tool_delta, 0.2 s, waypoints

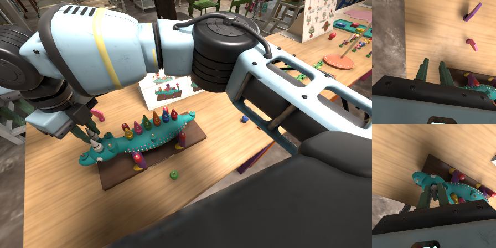R -251 321 208, 0 100 0, 32 0 95, 18. L -446 316 260, 1 100 1, 86 -1 50, 27. Base. Camera 479, 0 80 60, 100 0 0

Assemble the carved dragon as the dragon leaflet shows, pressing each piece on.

R500500509500500500482 L500500500 B500500500
